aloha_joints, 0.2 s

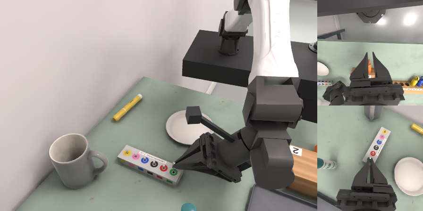R joints 14 54 72 52 132 -94, 557 -328 50, 19 -65 -74, -96 -29 1, 4. L joints 51 31 80 68 90 52, 272 -19 110, 0 -1 -100, -1 100 -1, 14. Camera 862 -247 489, -70 -28 -66, -35 94 -3
[0.892, 0.539, 1.398, 1.193, 1.567, 0.904, 0.18, 0.244, 0.940, 1.256, 0.911, 2.308, -1.632, 0.06]

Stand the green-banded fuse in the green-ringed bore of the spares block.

[0.892, 0.539, 1.398, 1.193, 1.567, 0.904, 0.18, 0.235, 0.940, 1.253, 0.911, 2.271, -1.645, 0.02]
